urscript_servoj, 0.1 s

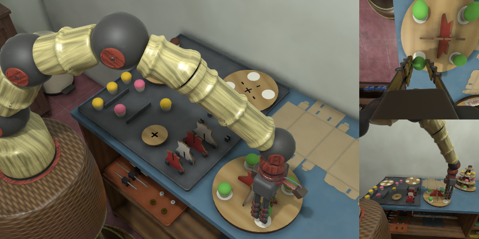R joints 58 37 25 73 0 45 -152, 390 -572 884, -1 1 -100, 100 8 -1, 39. Torso joints 251. Base. Camera -144 -846 1899, 45 50 -74, 68 -73 -7
servoj([1.0096, 0.6438, 0.4379, 1.2770, 0.0002, 0.7884, -2.6583])
rq_move(179)
set_torso([0.251])
set_base([0.000, 0.000, 0.0000])

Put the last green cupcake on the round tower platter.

servoj([1.0082, 0.6670, 0.4536, 1.2719, -0.0042, 0.7429, -2.6540])
rq_move(180)
